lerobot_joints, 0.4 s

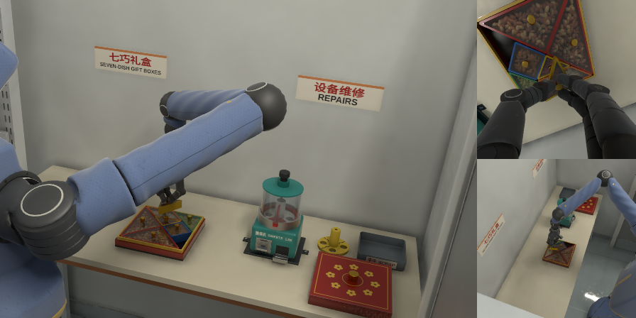R joints 113 31 -116 107 -65 14 90, 759 -101 131, 4 11 -99, 25 96 11, 2, tips 0 -13 176, 15 9 178, -15 13 178. Torso joints 645. Base. Camera -620 -935 1012, 84 36 -41, 42 -90 8
{"j1.pos": 113.0, "j2.pos": 31.1, "j3.pos": -116.0, "j4.pos": 107.0, "j5.pos": -64.7, "j6.pos": 13.7, "j7.pos": 90.0, "grip.pos": 1, "thumb_x.pos": 0.0, "thumb_y.pos": -12.9, "thumb_z.pos": 176.3, "index_x.pos": 15.2, "index_y.pos": 9.4, "index_z.pos": 177.9, "middle_x.pos": -15.2, "middle_y.pos": 13.1, "middle_z.pos": 178.2, "t1.pos": 645.3, "forward.pos": 0.0, "left.pos": 0.0, "turn_left.pos": 0.0}

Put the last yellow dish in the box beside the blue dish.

{"j1.pos": 117.2, "j2.pos": 40.3, "j3.pos": -120.7, "j4.pos": 115.9, "j5.pos": -64.4, "j6.pos": 15.3, "j7.pos": 63.4, "grip.pos": 0, "thumb_x.pos": 0.0, "thumb_y.pos": -8.9, "thumb_z.pos": 174.8, "index_x.pos": 15.2, "index_y.pos": 6.6, "index_z.pos": 176.5, "middle_x.pos": -15.2, "middle_y.pos": 9.6, "middle_z.pos": 176.3, "t1.pos": 645.6, "forward.pos": 0.0, "left.pos": -0.1, "turn_left.pos": 0.0}
